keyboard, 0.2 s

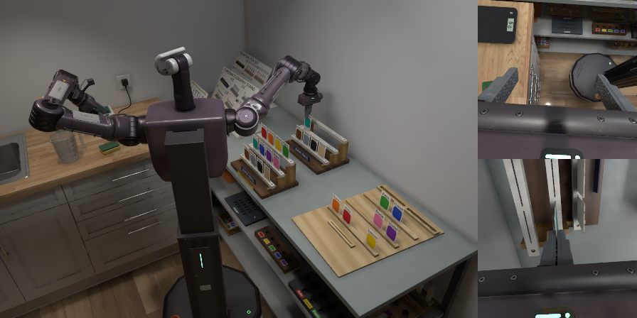R 309 983 1807, -6 100 -2, -89 -6 -46, 0. L -633 803 1555, 58 77 27, 42 0 -91, 110. Base. Camera 1162, -3 57 82, 100 5 0

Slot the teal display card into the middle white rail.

R> f4
